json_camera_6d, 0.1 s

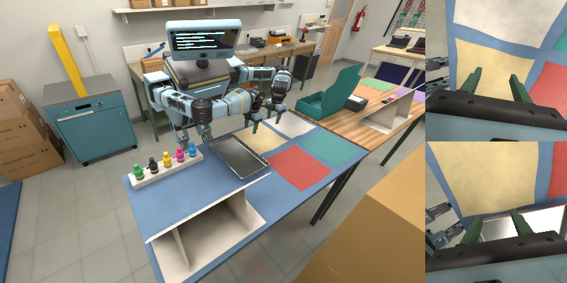R 219 -75 1101, -1 78 63, 53 53 -66, 61. L 374 -137 1175, 1 78 62, 55 52 -66, 61. Base. Camera 740, -1 -78 -63
{"right": {"position": [0.219, -0.075, 1.101], "rotation": [0.848, -0.327, 0.416, 0.529, 0.534, -0.659], "gripper": 0.061}, "left": {"position": [0.374, -0.137, 1.175], "rotation": [0.837, -0.344, 0.425, 0.547, 0.518, -0.658], "gripper": 0.061}, "base": [0.000, 0.000, 0.000]}

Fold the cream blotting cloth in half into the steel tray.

{"right": {"position": [0.219, -0.050, 1.123], "rotation": [0.848, -0.327, 0.416, 0.529, 0.534, -0.660], "gripper": 0.061}, "left": {"position": [0.374, -0.112, 1.197], "rotation": [0.841, -0.340, 0.421, 0.541, 0.520, -0.661], "gripper": 0.061}, "base": [0.000, 0.000, 0.000]}
